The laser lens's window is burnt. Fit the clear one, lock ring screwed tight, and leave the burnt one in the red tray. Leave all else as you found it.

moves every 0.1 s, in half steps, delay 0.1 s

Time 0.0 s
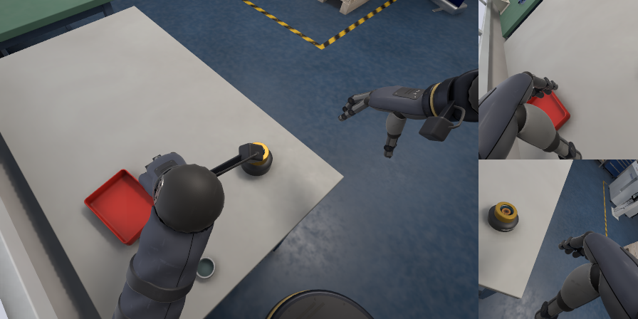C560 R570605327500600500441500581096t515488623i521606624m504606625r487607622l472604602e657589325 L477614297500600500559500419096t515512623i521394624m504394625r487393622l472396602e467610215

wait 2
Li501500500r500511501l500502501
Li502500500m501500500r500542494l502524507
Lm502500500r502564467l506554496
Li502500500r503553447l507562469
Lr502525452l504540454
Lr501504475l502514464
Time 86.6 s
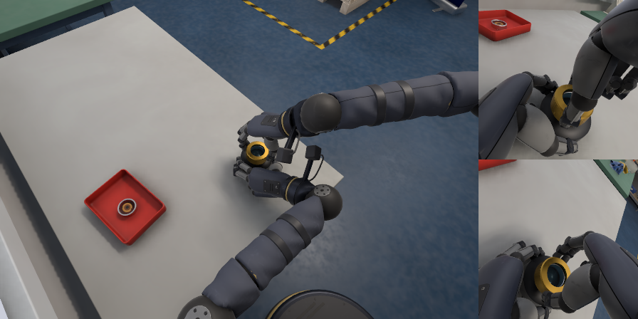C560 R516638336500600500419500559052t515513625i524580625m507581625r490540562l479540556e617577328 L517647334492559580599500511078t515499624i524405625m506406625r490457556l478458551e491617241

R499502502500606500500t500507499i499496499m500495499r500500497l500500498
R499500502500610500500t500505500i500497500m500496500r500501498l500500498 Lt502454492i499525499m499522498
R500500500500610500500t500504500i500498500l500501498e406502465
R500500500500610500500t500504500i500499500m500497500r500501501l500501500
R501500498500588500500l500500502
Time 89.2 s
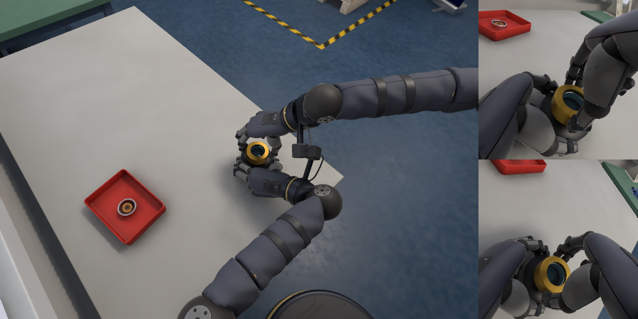C560 R517638336500600500406500534053t515514624i524582626m506582625r490540565l479539559e619576329 L517647334491559580599500511078t515499624i524405625m506406625r490457556l478458551e491617241

R498500499500582500500t502518497i498491499m500491498r500500497l501501497
R497500500500598500500t502509499i498495499m500495499
R499500502500606500500t501505500i499497500m500497500r500500497e418486476
R499498502500610500500t501503500i499498500m500498500r500501497l500500498
R499498502501610498500t501502500i500499500m500499500l500500498
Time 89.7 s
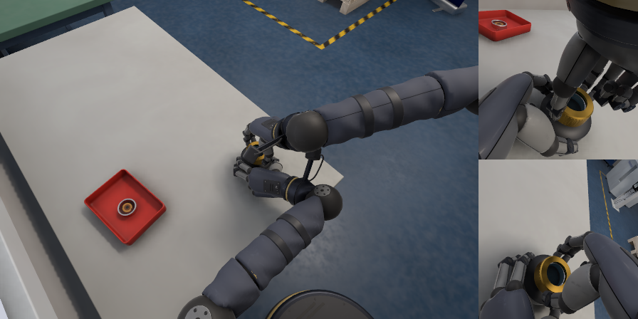C560 R517638336499600499460500592054t515513624i524582625m506582625r490540560l479540555e605571325 L517647334491559580599500511078t515499624i524405625m506406625r490457556l478458551e491617241

R500500500501610498500t501501500i499500500m500501500e404514459
R501500498500582500500t500501500i500501500m500501500r500500501l500501500
R498500499498536499500t500501500i501500500l500500501
R500502500498480499500t500499500i500501500m500501500
R502502501498426499500t500497500i500502500m500503500e558484528
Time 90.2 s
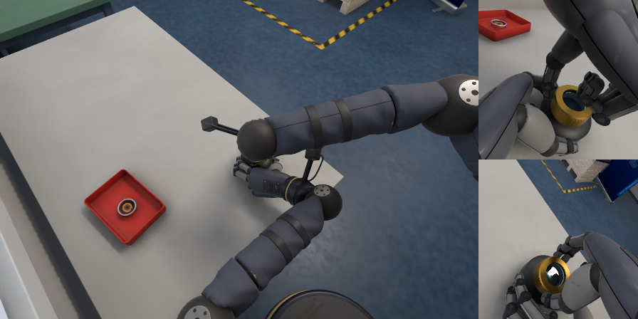C560 R516638336499600500536500593057t515511624i524583625m506583625r490541559l479540554e587573317 L517647334492559580599500511078t515499624i524405625m506406625r490457556l478458551e491617241

R502500501500398500500t500496500i500504500m500504500
R501498498500392500500t500495500i500504500r500500502l500500502e593490536
R501500498500390500500t500497500r500499503
R500500500500388500500t500501500i500499500m500499500r500500506l501499505e586508525
R500500500499398502500t500505500i500495500m500495500e568504515
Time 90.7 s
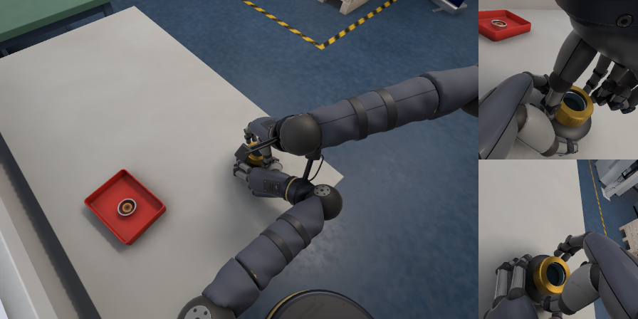C560 R517638336501600500452500588065t515506624i524587625m506587625r490540561l478540555e607571325 L517647334492559580599500511078t515499624i524405625m506406625r490457556l478458551e491617241

R500498500499414502500
R499498502499424502500t500505500i500495500m500495500l500500501
R499500502499446502500t500510500i499496500m500496500r500500499l500500499
Rt501524497i499489499m500489498r500500497l500500498
R500500500499516502500t502533493i499484498m500485496l501500497
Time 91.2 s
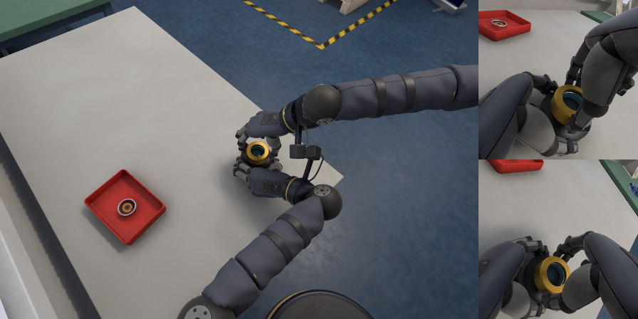C560 R517638336501600500405501530055t515512625i524583625m506582625r490541566l479539559e619575328 L517647334492559580599500511078t515499624i524405625m506406625r490457556l478458551e491618241

R498500499500550500500t502527494i499486498m500487497r500500497e488496498
R498500499500570500500t502523496r500500497l501501497
R498500499500586500500t502516497i499490499m500491498
R500500500500600500500t501511499i499493500m500493499r499500497l500500498e433484483
R499500502502608501500t501507499i499494500m500495499r499500497l500500498
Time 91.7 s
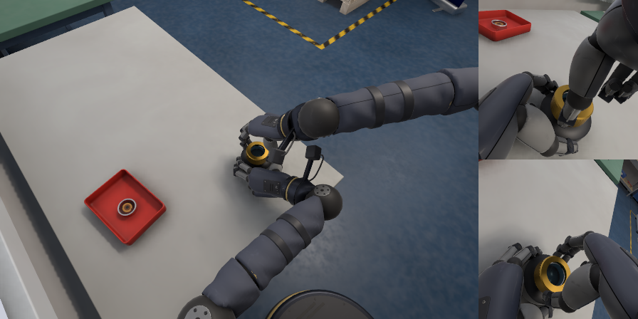C560 R517638336500600499428501570052t515514625i524582625m506582625r491541561l479540555e614573327 L517647334492559580599500511078t515499624i524405625m506406625r490457556l478458551e491617241

R499500502501612498500t501505500i499496500m500496500l500500498e406494468
R500500500501612498500t501505500m500497500r500501498
R500500500501610498500t501504500i499498500m500498500r500501500l500501500
R501500498500576500500t500503500i500499500m500499500e435512469
Rt500501500i500501500m500501500r500499501l500500501
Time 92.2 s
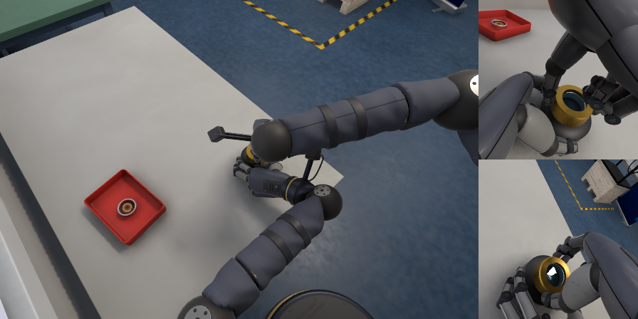C560 R517638336499600500523500597054t515512625i524581626m506581625r490541558l479540553e590574319 L517647334492559580599500511078t515499624i524405625m506406625r490457556l478458551e491617241

R500500500501474498500t500499500i500502500m500502500r500499500
R500500500500424497500t500497500i500503500m500503500
R502500501498398499500t500496500i500504500m500504500e584484537
R502500501499390502500t500495500i500504500m500504500r500500502l500500502
R500500500500390500500r500500504
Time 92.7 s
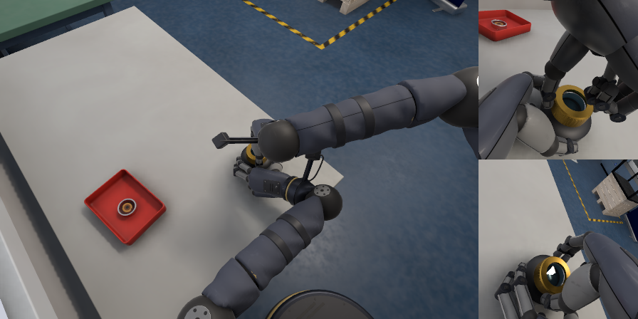C560 R517638336500600500489500599060t515509625i524585626m506584625r490540559l478540554e598572322 L517647334492559580599500511078t515499624i524405625m506406625r490457556l478458551e491617241

R500500500500390500500t500501500i500499500m500498500r500500507l501499506e584510524
R500498500499400502500t500504500i500496500m500495500e567500514
R500498500500416503500
R499498502500426503500t500504500i500495500m500496500l500500501
R499500502499450502500t500501500i499500500m500499500
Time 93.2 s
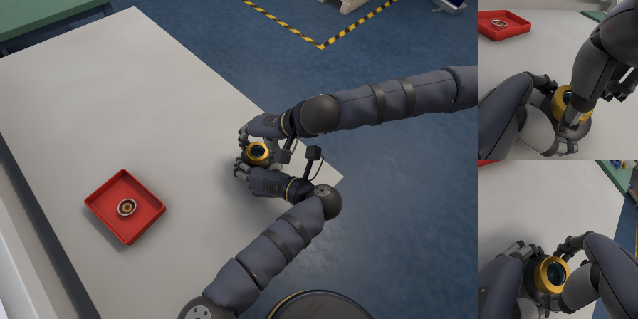C560 R517638336501600500413500549059t515509625i524584626m506583626r490540566l479539560e617573328 L517647334492559580599500511078t515499624i524405625m506406625r490457556l478458551e491617241

Rt501512499i499495500m500494499r500500499l500500499
R500502500500518500500t502526496i499488499m500487497r500500497l501500497e500502500
R500502500500552500500t502535491i499482497m500482495
R500500500500572500500t502528494i499486498m500485496r500500497
R498500499500588500500t502522496m500486497r500500497l501500497
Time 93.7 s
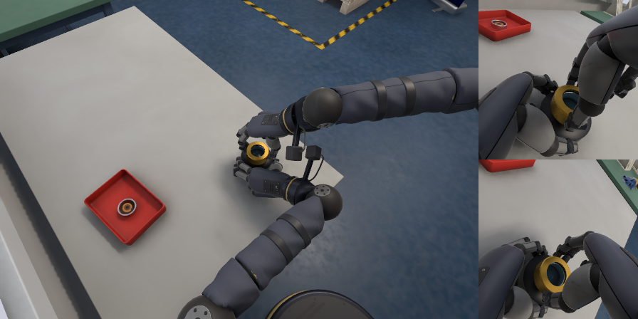C560 R517638336500600500411500546052t515514624i524581626m506581625r490540564l479539557e618575328 L517647334491559580599500511078t515499624i524405625m506406625r490457556l478458551e491617241

R498500499500602500500t501515498i499491499m500490498
R500500500500608500500t501510499i499493499m500492499r500500497
R500500500500610500500t501507499i499495499m500494499r500500497l500500498e408498470
R500500500500610500500t501506500i499496500m500495500
R500500500501606498500t501505500i499497500m500496500
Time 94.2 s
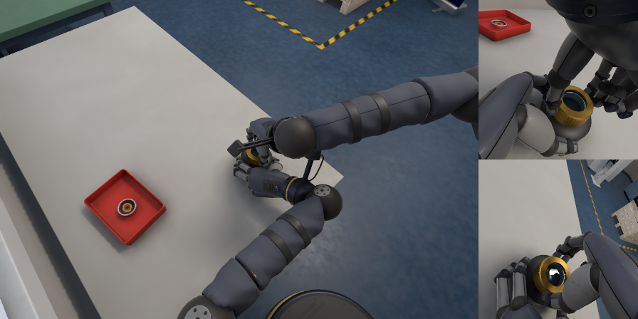C560 R517638336499600499484500599053t515513624i524581625m507581625r490540560l479539554e600573323 L517647334492559580599500511078t515499624i524405625m506406625r490457556l478458551e491617241

R498500499500572497500t500503500i500499500m500499500r500501500e436510467
R500500497t500501500i500501500m500501500r500500501l500500501
R501500498500468500500t500499500i500502500m500502500
R502500501500418500500t500497500i500503500m500503500
R502500501500396500500t500496500i500504500m500504500e588484538
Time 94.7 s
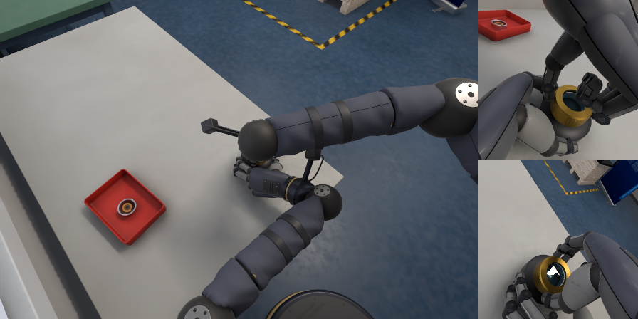C560 R516638336500600500526500597056t515511625i524582625m507582626r491540559l479539554e589575319 L517647334492559580599500511078t515499624i524405625m506406625r490457556l478458551e491617242

R500500500500390500500t500494500i500505500m500505500r500500502l501500502
R498500499498390499500t500496500i500503500m500503500l500500503
R500500500498390499500t500503500i500497500m500497500r499501506l500500505e583510523
R502500501499402502500i500495500m500495500e562500513
R502500501500416503500m500495500
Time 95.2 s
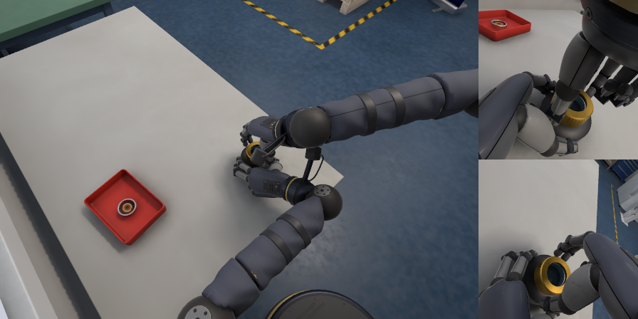C560 R517638336501600500432501573066t515506625i524587625m507587626r491540562l479539557e612574327 L517647334492559580599500511078t515499624i524405625m506406625r490457556l478458551e491617241

R499500502500426503500t500499500i499500500m500499500 Lt501454492i498525500m500522498
R499500502499452502500t500508500i499496500m500495499r500500499
R500500500499488502500t501523497i499489499m500489497r500500497l501500498
R500500500499528502500t503538491i499480497m499481495l501500497e497502500
R500500500500560500500t503532493i499484498m499484496r500500497
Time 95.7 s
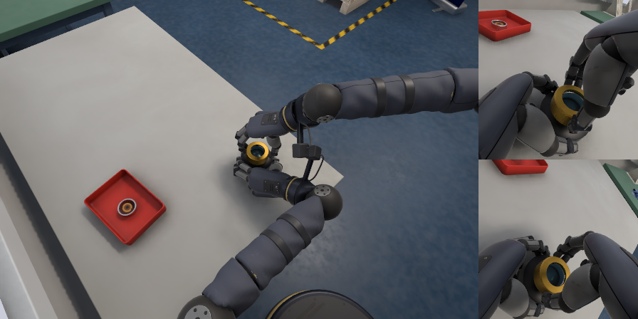C560 R517638336500600500404500529054t515513625i523582625m506582625r490540565l479539559e619577329 L517647334491559580599500511078t515499624i524405625m507406625r490457556l478458551e491617241

R500500500500578500500t502521496i499489499m500489498r500500497l501501497
R500500500500594500500t502512499i499493500m500493499
R499500502500604500500t501507499i499495500m500495499r500500497l500500498
R499500502500610500500t501504500i499497500m500497500r500501497l500500498e410492474
R500500500500610500500t500503500i499498500m500498500l500500498
